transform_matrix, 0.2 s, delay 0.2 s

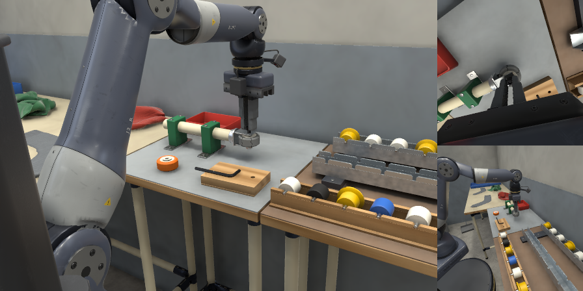R 459 -352 92, -1 0 -100, -81 -59 1, 12. Base. Camera -385 -153 384, 92 -14 -37, -16 -99 -5
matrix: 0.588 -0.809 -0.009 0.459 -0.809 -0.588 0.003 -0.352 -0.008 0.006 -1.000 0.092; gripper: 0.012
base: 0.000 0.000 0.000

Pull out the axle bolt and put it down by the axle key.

matrix: 0.582 -0.813 -0.009 0.458 -0.813 -0.582 0.003 -0.352 -0.007 0.006 -1.000 0.097; gripper: 0.000
